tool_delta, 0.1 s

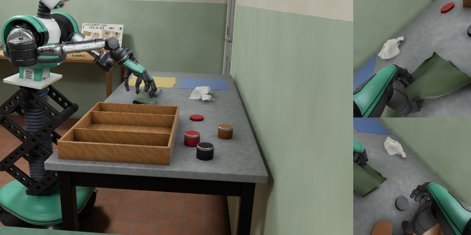R -162 373 1510, 0 100 5, 98 -1 19, 60, tips 15 9 124, 21 84 125, 4 84 125, -13 85 121, -28 87 110. L -145 469 1759, -1 100 -1, -100 -1 4, 45, tips 15 -14 125, 21 -77 126, 4 -72 126, -12 -72 122, -28 -72 109. Base. Camera 1325, 1 32 95, 100 -3 0

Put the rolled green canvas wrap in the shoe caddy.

Rt500500500i500500500m500500500r500500500l500499500 L500500500500500500482t500494500i500506500m500506500r500506500l500505500 B500500500
